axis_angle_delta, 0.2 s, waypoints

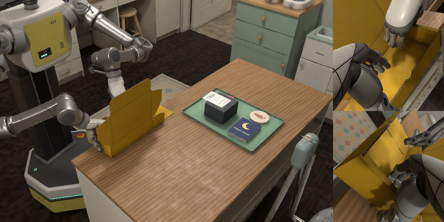R 637 -198 873, 36 -7 -93, 15 99 -2, 52, tips 13 16 134, 25 84 136, 6 84 135, -12 83 131. L 569 -45 937, -15 8 -98, -85 50 17, 87, tips 10 0 134, 25 -103 136, 6 -103 136, -12 -103 132. Base. Camera 1418 -856 1822, -45 64 -62, 82 57 -1

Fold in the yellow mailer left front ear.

right position: -0.5 0.6 -0.2; rotation: 0.09 0.99 -0.06 8.0; gripper: 6.9; thumb: -0.2 -0.9 0.0; index: 0.0 1.1 0.0; middle: 0.0 1.1 0.0; ring: 0.0 1.3 0.0
left position: -1.1 3.1 1.5; rotation: -0.13 -0.05 -0.99 11.4; gripper: 8.6; thumb: 0.0 -0.1 0.0; index: 0.0 0.1 0.0; middle: 0.0 0.1 0.0; ring: 0.0 0.1 0.0
base: 0.0 0.0 0.0
